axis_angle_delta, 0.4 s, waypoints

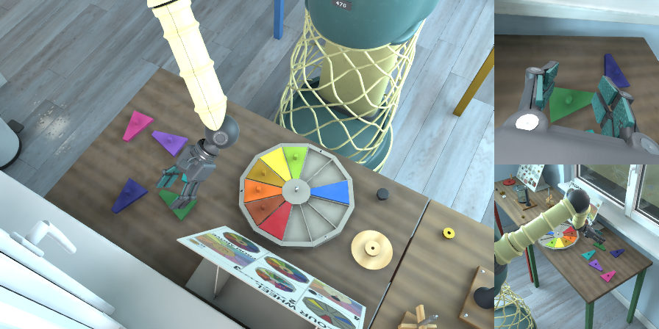R 867 -141 881, 69 -31 -66, -41 -91 0, 66. Camera 1171 336 1977, -39 -28 -88, -53 85 -4

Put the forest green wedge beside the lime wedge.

position: 0.0 0.1 -2.8; gripper: 3.5
